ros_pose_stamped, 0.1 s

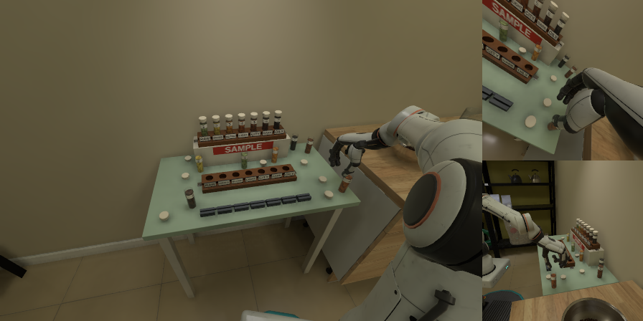R 645 -154 127, 2 1 -100, 95 31 2, 41, tips 21 36 177, 34 97 178, 9 98 178, -14 57 94, -31 56 84. Base. Head 7 38. Camera 27 167 614, 78 10 -62, 13 -99 0
pose: {position: {x: 0.6452, y: -0.1539, z: 0.1267}, orientation: {x: 0.586, y: 0.810, z: 0.008, w: 0.004}}
gripper: {position: 0.0407}
thumb: {thumb_x: 0.0214, thumb_y: 0.0356, thumb_z: 0.1769}
index: {index_x: 0.0336, index_y: 0.0975, index_z: 0.1782}
middle: {middle_x: 0.0092, middle_y: 0.0977, middle_z: 0.1782}
ring: {ring_x: -0.0139, ring_y: 0.0571, ring_z: 0.0940}
little: {little_x: -0.0306, little_y: 0.0557, little_z: 0.0843}
base: {forward: 0.0000, left: 0.0000, turn_left: 0.000}
head: {pan: 0.130, tilt: 0.669}

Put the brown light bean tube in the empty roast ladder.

pose: {position: {x: 0.6401, y: -0.1893, z: 0.1248}, orientation: {x: 0.586, y: 0.810, z: 0.001, w: -0.002}}
thumb: {thumb_x: 0.0209, thumb_y: 0.0348, thumb_z: 0.1769}
middle: {middle_x: 0.0088, middle_y: 0.0982, middle_z: 0.1785}
little: {little_x: -0.0305, little_y: 0.0558, little_z: 0.0840}
base: {forward: 0.0000, left: -0.0001, turn_left: 0.000}
